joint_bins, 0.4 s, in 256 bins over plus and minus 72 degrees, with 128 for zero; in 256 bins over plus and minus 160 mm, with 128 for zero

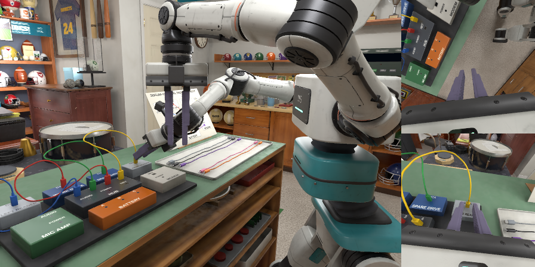R joints 103 -11 -118 64 -119 83 110, 660 -16 89, 71 -40 -58, -49 -87 0, 25. L joints 131 42 -113 88 -63 101 -39, 467 269 225, -1 7 -100, -99 -16 0, 20. Torso joints 335. Base. Camera 343 844 380, 12 -96 -23, -99 -13 1

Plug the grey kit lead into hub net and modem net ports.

143 148 141 151 138 126 112 49 125 118 128 118 125 129 126 39 128 128 128 128
